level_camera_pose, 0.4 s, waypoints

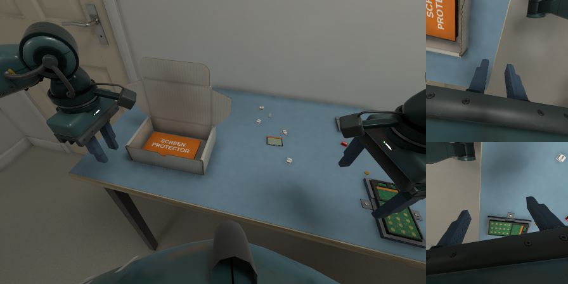R 270 312 195, 0 100 1, -10 -1 99, 94. L -228 320 285, -1 100 -1, -24 -1 -97, 28. Base. Head 4 46. Camera 460, 0 72 70, 100 0 0
R568578299500600501490499599094 L443580321499600499476499403028 B500500500 E500500

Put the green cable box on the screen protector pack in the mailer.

R583580299500600501521499598094
